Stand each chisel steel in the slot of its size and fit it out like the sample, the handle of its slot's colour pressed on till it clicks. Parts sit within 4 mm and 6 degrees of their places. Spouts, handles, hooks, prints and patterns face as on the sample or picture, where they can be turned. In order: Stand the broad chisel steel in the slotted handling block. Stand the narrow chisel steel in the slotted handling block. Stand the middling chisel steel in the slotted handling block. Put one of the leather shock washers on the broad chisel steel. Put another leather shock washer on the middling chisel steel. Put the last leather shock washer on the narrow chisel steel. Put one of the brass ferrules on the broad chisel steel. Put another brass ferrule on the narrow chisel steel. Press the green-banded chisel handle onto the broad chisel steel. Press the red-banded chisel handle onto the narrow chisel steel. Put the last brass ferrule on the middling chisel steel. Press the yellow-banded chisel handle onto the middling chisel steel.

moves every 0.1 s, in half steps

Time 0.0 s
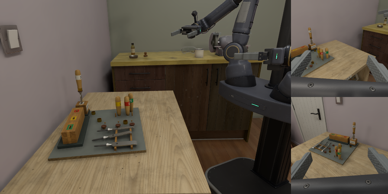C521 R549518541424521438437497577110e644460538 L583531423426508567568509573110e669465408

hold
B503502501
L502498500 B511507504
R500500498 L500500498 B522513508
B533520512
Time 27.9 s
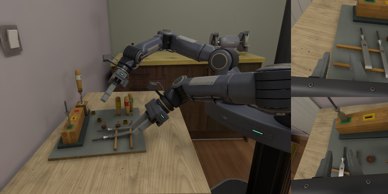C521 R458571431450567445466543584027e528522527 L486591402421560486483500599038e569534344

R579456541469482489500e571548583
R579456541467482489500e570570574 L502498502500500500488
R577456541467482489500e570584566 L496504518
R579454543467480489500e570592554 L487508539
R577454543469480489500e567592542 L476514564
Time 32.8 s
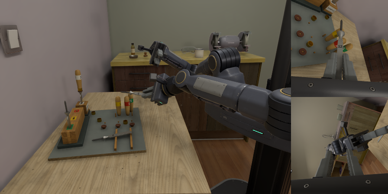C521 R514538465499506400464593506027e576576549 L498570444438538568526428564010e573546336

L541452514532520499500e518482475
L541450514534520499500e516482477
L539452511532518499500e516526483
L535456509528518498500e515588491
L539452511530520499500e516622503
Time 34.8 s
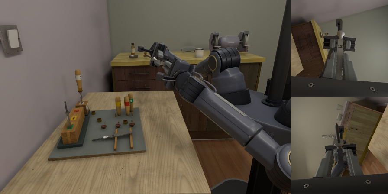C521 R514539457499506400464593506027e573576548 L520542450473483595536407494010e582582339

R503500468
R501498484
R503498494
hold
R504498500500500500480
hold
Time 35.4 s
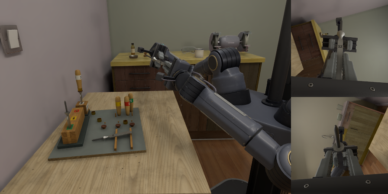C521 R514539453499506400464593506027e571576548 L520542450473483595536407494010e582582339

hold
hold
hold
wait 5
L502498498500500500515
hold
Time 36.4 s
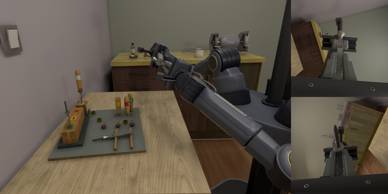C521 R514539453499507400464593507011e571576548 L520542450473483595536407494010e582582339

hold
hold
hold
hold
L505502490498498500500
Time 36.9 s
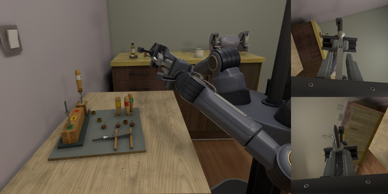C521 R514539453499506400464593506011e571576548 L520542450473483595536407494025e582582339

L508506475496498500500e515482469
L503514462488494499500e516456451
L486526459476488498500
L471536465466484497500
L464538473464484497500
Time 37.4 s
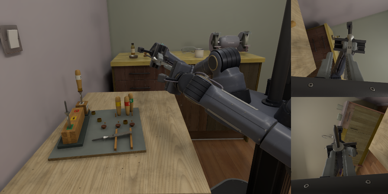C521 R514539453499506400464593506011e571576548 L517547442465499594534407512025e585568328

L460538476464484497500e492400477
L460540474464484495500e489396491
R492502499504502502500e500500502 L460540474464484495500e490386497
R474510498510506505500e486484503 L460538472466484497500e489382509
R452518496517512508500 L460538472466484497500e488384523
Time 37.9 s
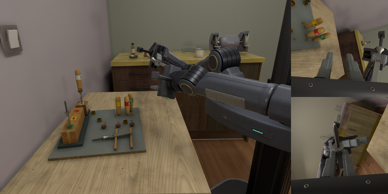C521 R512540453497509400463592510011e569575548 L506558435453529583526415545025e583539325

R434524496523516512500 L460540472464484495500e489386533
R426526498527520514500 L460538472464484495500e488390547
R424526497527522514500 L460536470464484497500e487398557
R424526497529522515500 L461536468464482497500e486406567
R426526500529520515500 L461536468464482497500
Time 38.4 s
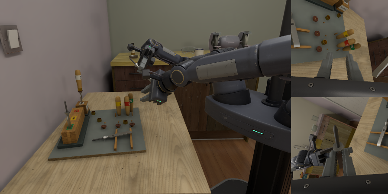C521 R492548452478531407457582538011e561562550 L494569428444555561515433573025e579512338

R426526500527520514500 L462536471464484497500
R424526499527522514500 L463534469464484495500
R424524499527522514500 L463534469464484495500
R426522500529520513500 L463534469464484497500
R424524501529520515500 L463536469464482497500
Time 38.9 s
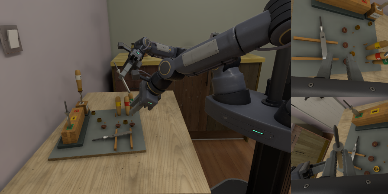C521 R471555452458549424457563564011e552546548 L483579420439573532500460592025e574501357

R426524501527520514500 L465534469464482497500
R426524501527522514500 L465532469464484497500
R426522501529522515500 L465532469464484497500
R426522501529520515500e451452460 L467528469468484497500
R424520501529520515500 L472524475472486496500
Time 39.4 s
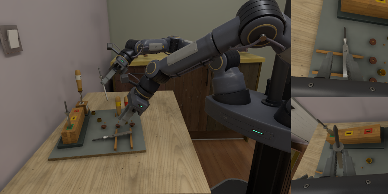C521 R450562452439558447464539585011e540530540 L473587411439579498485491598025e567504375

R426522501527522514500 L481518482480490498500
R427520504527522514500 L495508492490496499500
R427518504527520514500
R428518502527520512500
R434518502525520512500e447518443
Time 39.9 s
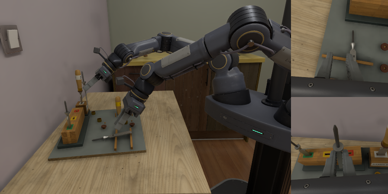C521 R430567453424560474477512597011e527525526 L471590409441580488481500598025e565507380

R446514501523516512500
R466510501515512507500
hold
R500500500
hold
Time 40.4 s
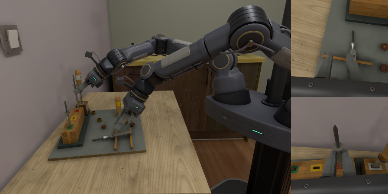C521 R421570454419558488485500599011e521528519 L471590409441580488481500598025e565507380

hold
L502498498
hold
L502498498
L502498498
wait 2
R494504497500500502500
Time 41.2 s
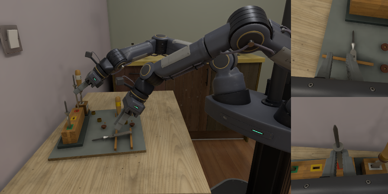C521 R421570454419558488485500599011e521528519 L470590409441580488481500598025e565507379

R484514497
R488522497
R498526498
R504534500
R504544500
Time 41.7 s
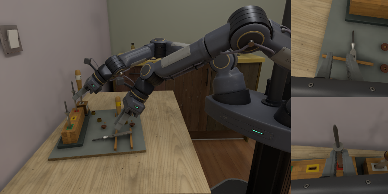C521 R419578453419557488485500599011e519532518 L470590409441580488481500598025e565507379

R502548500
R502540498
R502522498 L502498498
hold
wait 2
R502500500500500500519
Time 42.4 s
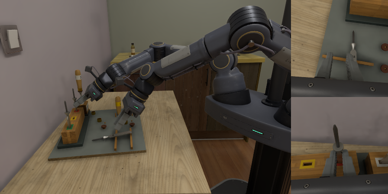C521 R419585453419557488485500599011e518537517 L470590409441580488481500598025e565507379

hold
hold
hold
hold
R504494498
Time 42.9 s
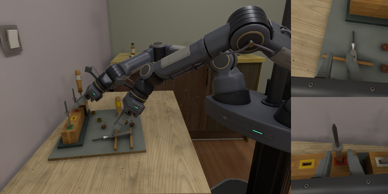C521 R418586453419557488485500599030e518537517 L470590409441580488481500598025e565507379

R514494499500498500500 L503502506500500498506
R532492503498496500500 L503510514501500490500
R546484502494488497504e527488536 L504520526504500482500
R554474497490476495500e536478545 L503526536506500478500
R559466493487468493500 L505528539506500476500
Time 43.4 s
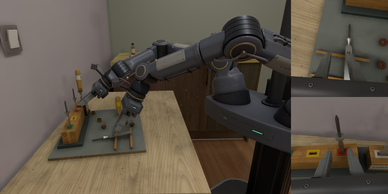C521 R427583453422558478476504597030e523534524 L470594414450586490481500598031e562514382

R561460491485466491500 L505522533504500478500
R557456489485466491500 L506514521503500486500
R557454489485466493500e541476534
R557454489483466492500e539516540 L502500500
R559452489483466492500e531550539
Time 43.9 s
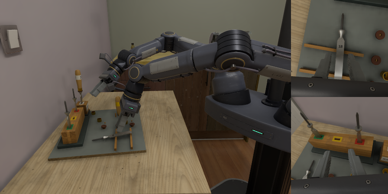C521 R442572451437558448449520584034e535526535 L471598419460591492481500598031e560521386

R559452489485466493500 L502498500
R561454489485464493500
R561454491483464492500
R561452491483464492500
R561450491485464493500
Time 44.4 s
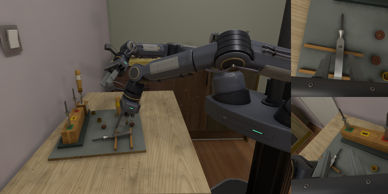C521 R457560449461552424428535560034e541541541 L471598419460591492481500598031e560521386

R561452493485466493500
R563454493485466491500
R563454493485464491500
R561452493485464493500
R563452495485466493500
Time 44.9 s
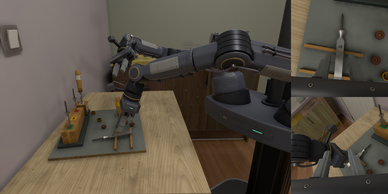C521 R473547447491542410417547530034e540548541 L471598419460591492481500598031e560521386

R558456497485468493500
R551460496487472493500
R534472497490480495500
R518486498
hold
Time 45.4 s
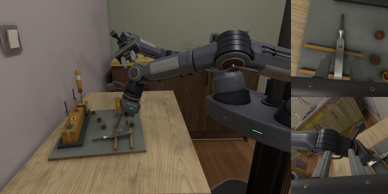C521 R483539447512533406415553508034e538551539 L471598419460591492481500598031e560521386

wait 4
R502500498 L502496500
hold
hold
hold
L502514500
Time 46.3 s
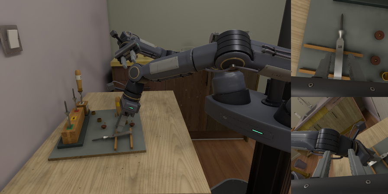C521 R483540447512533406415553508034e538551539 L471598419460591492481500598031e560521386

L502528500
L500536498
L498530498
L500520500
hold
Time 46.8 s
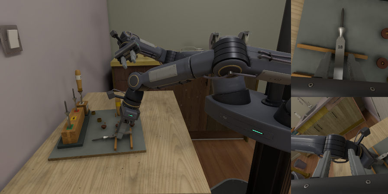C521 R483540447512533406415553508034e538551539 L470605419460591492481500598031e559526387

hold
L504498498500500500478
hold
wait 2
L502498500
hold
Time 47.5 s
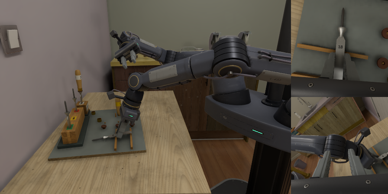C521 R483540447512533406415553508034e538551539 L470605419460591492481500598016e559526387

hold
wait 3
L504482500504504502500
L504468504508508505500
L503458506515516509500
L507460511523522512500
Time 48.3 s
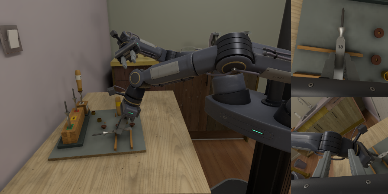C521 R483540447512533406415553508034e538551539 L470600420456590500487494599016e560522382

L509460511527524512500
L511462513527524512500
L511462515527526512500
L511460515527526514500
L513460515527526514500
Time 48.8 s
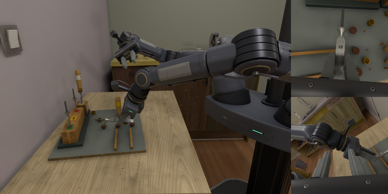C521 R483540447512533406415553508034e538551539 L472591424450581532512470595016e564520363

L513460515527526514500
L515460515527526512500
L515460513527526512500
L515458513527526512500
L515458511529524515500
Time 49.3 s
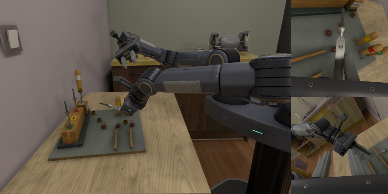C521 R483540447512533406415553508034e538551539 L475580428453564561537452579016e567532347

L515458513529524515500
L515458513527526514500
L515458511527526514500
L517458510527526514500
L517458510527524512500
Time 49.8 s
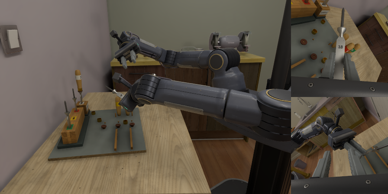C521 R483540447512533406415553508034e538551539 L479569431463540584560441554016e569550343

L519458512527524512500
L519458512527526514500
L519458510525526514500
L519458510525524514500
L519458508527524512500
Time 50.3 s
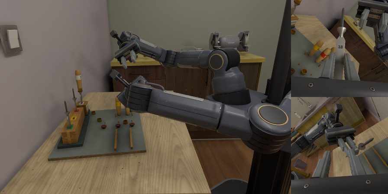C521 R483540447512533406415553508034e538551539 L483559434481514597576440524016e567561349

L519458508527526512500
L519458508527526512500
L519462508523522512500
L516470503519516510500
L510482501511510507500e491502531
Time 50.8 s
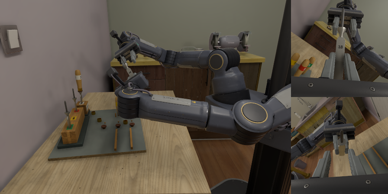C521 R483540447512533406415553508034e538551539 L487549435501491600584446495016e563562360

L506492501504504502500
hold
hold
R505502486
R506508472
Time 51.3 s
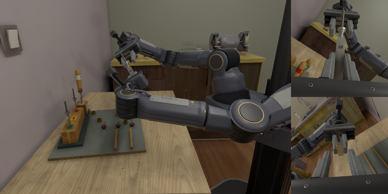C521 R483540446512533406415553508034e537551539 L487548435503490599584447492016e563563362

R507512461502500500500
R508514457
R509512463
R508508473
R505502484
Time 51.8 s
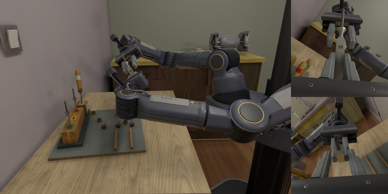C521 R484543437512534407415553508034e535552536 L487549435503490599584447492016e563563362

hold
hold
R502498500500500500476
hold
hold
hold
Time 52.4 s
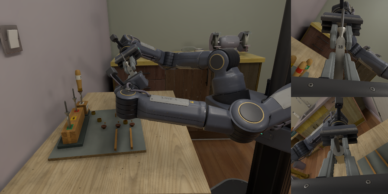C521 R484543436512534407415553508017e534552536 L487548435503490599584447492016e563563362

hold
hold
hold
hold
L504498498500500500515
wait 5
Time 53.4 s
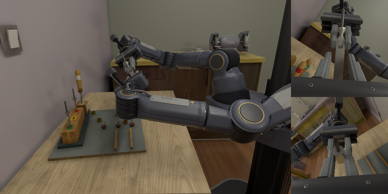C521 R484543436512534407415553508017e534552536 L487548435503490599584447492031e563563362

L503500492
L502502476498498502500
L499504462492492503500
L498508460482484504500
R494502499504504502500 L498512458475478506500
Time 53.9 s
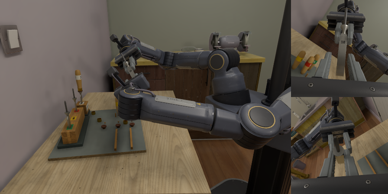C521 R484544436512534407415553508017e534552536 L486550428495499600586449504031e565563355

R476510498508514503500 L498516460473476508500
R458518494514524503500 L496516457473476508500
R448524495518530504500 L496516459473476508500
R442526495520532504500 L496516459473476506500
R440526497520534504500 L496518457473476506500
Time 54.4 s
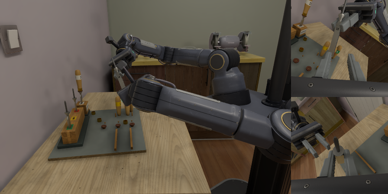C521 R471550435489547413419547535017e534545536 L485555417472522594584459535031e573560339

R440526497520536506500 L496516457473478506500
R440526497520534506500 L496516457473478508500
R440524497520534504500 L496514457473476508500
R440526497522536504500 L496516453473476508500
R442526499522536504500 L498514454473476508500
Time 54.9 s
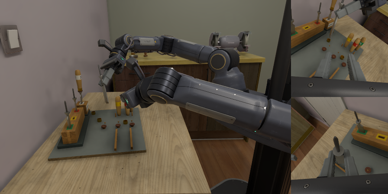C521 R455557434462561430434535567017e531529532 L483560406452541578576476560031e580552328

R442524499520534506500 L498514454475476506500
R442522501520534506500 L496514455475476506500
R442524501522534504500 L496514455473476506500
R444522501522534504500 L498512458475480506500
R446522501520534504500 L499510462479482506500
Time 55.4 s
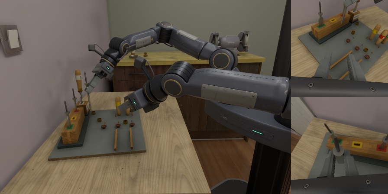C521 R439564434442570457457518588017e526512518 L481564394435553555563495578031e586537322

R444522501520536506500 L500506472486486505500
R444522503522536506500 L501500488492494501500
R448520501520532504500
R456518502518528504500
R472512502512520503500
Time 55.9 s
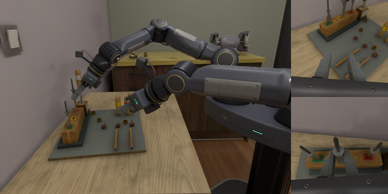C521 R424570435432572487483501598017e517510500 L481565392433555550559500581031e588531322

R490502499506510503500 L504498500
hold
hold
R502498500
R496502500
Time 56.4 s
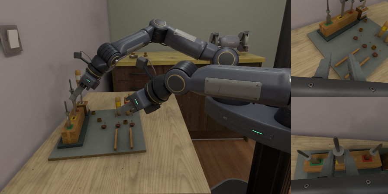C521 R424571435431572490485500599017e516510497 L481565392433555550559500580031e588531322

R488510499
R488518497
R494524497
R500530500500500500500e490524499
R504542500e488528499
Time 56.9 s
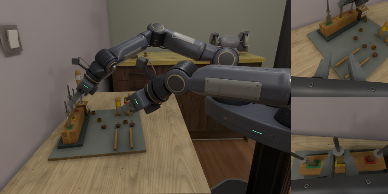C521 R421577434432572490485500599017e514514496 L481565392433555550559500580031e588531322

R504546500e488528497
R502544498
R502532498
R502514500
hold
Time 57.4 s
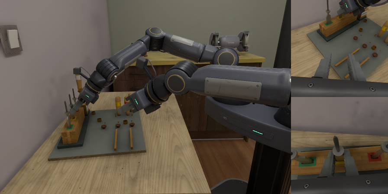C521 R421586434431572489485500599017e512519496 L481565392433555550559500580031e588531322

hold
R504500500500500500515
hold
hold
hold
R504496500
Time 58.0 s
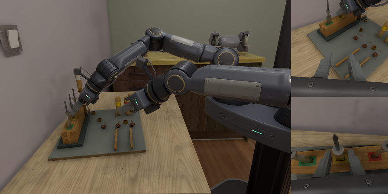C521 R421586434432572489485500599032e512519496 L481565392433555550559500580031e588531322

R520494502
R540494505500500500505
R568502508500498504500
R587512512499496506500
R597520513499494506500e524484544
